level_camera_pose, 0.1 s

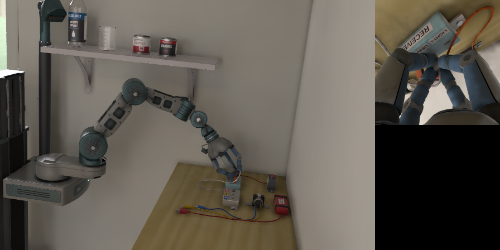R 249 619 1671, 63 75 -19, 77 -64 -2, 14, tips 0 -18 158, 14 0 158, 0 15 159, -13 0 159. Base. Camera 678, 2 25 97, 100 -9 0
R562655668563575481577436498014t500500500i500500500m500500500r500500500 B500500500

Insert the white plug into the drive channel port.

R562656668562576481577436498011i490500495m500496499r513500494
